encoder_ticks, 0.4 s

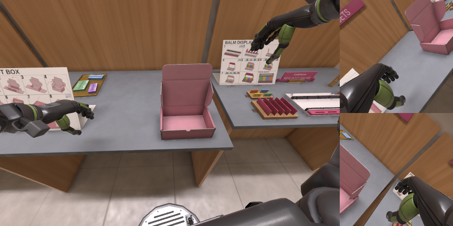R joints 78 69 -23 102 74 -102 20, 447 -422 1206, 19 0 -98, 98 0 19, 64, tips 15 8 124, 21 86 125, 4 86 125, -12 86 121, -27 89 109. L joints 63 71 -49 128 72 -63 27, 445 215 1018, 17 -9 -98, -86 48 -19, 50, tips 15 -14 124, 21 -79 126, 4 -80 125, -12 -79 121, -28 -82 109. Torso joints 386. Base. Camera 101 -21 1357, 68 -16 -71, -23 -97 0
2936,2835,1786,3207,2889,887,2273,64,15,8,124,21,86,125,4,86,125,-12,86,121,-27,89,109,2763,2858,1491,3509,2865,1326,2355,50,15,-14,124,21,-79,126,4,-80,125,-12,-79,121,-28,-82,109,386,0,0,2048

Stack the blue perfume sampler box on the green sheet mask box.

2934,2839,1788,3208,2891,888,2272,64,15,8,124,21,86,125,4,86,125,-12,86,121,-27,89,109,2764,2858,1492,3512,2864,1325,2358,50,15,-15,125,21,-79,126,4,-80,125,-12,-79,121,-28,-81,109,386,38,111,2178
